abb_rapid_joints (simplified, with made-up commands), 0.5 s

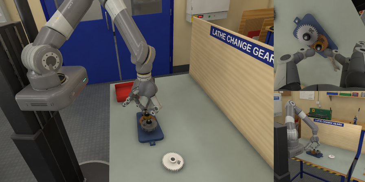R joints -61 49 -62 130 52 54 151, 458 50 90, -1 0 -100, -83 56 0, 24, tips 0 -25 157, 30 119 162, 0 22 160, -30 122 159. Torso joints 860. Base. Camera 544 -642 619, -15 85 -51, 99 12 -9
MoveAbsJ [-61.1,48.5,-62.3,129.9,52.1,54.1,151.0], v10, fine, tool0;
g_MoveTo 23.7;
Set_thumb [0.0,-24.6,157.3];
Set_index [30.3,118.7,162.2];
Set_middle [0.0,22.4,159.8];
Set_ring [-30.3,122.0,159.5];
Set_torso [859.9];
Set_base [0.0,0.0,0.0];

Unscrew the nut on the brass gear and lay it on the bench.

MoveAbsJ [-59.8,49.6,-60.6,129.8,54.5,53.1,149.6], v30, fine, tool0;
g_MoveTo 16.4;
Set_thumb [0.0,-20.1,157.3];
Set_index [30.3,124.2,156.6];
Set_middle [0.0,17.9,159.9];
Set_ring [-30.3,125.8,155.6];
